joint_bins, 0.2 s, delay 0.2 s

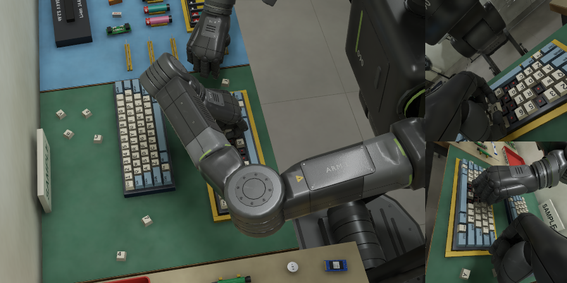R joints 107 69 -109 134 85 -45 6, 350 -165 75, 0 0 -100, 50 87 0, 0, tips 21 44 80, 17 48 125, 6 44 74, -10 41 66, -23 39 60. L joints 84 9 -86 81 116 -101 -104, 361 -16 40, 0 0 -100, 100 0 0, 5, tips 17 -31 106, 18 -60 107, 6 -44 72, -9 -40 64, -21 -40 58. Torso joints 260. Base. Camera 499 738 1115, -9 -57 -82, -99 17 -1

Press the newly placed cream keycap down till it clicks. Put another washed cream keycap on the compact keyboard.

128 128 128 128 128 128 128 0 128 128 128 128 128 128 128 128 128 128 128 128 128 128 128 127 128 127 127 127 128 127 13 128 128 128 128 128 128 128 128 128 128 128 128 128 128 128 128 128 128 128
